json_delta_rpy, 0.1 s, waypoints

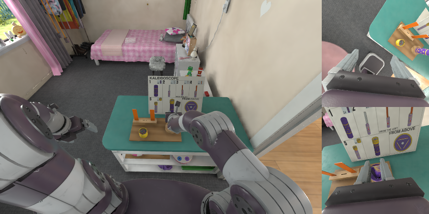R 553 -21 918, 82 5 -58, 6 -100 0, 29. L 280 370 1059, 30 -1 -95, 47 -87 16, 94. Base. Camera 20 8 1555, 67 6 -74, 9 -100 0

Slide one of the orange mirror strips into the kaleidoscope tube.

{"right": {"position": {"x": 0.5, "y": 3.2, "z": 7.3}, "rotation": {"roll": 0.1, "pitch": -0.5, "yaw": 0.0}, "grip": 0.47}, "left": {"position": {"x": -0.6, "y": 0.6, "z": -0.5}}, "base": {"forward": 0.9, "left": -0.4, "turn_left": 0.0}}
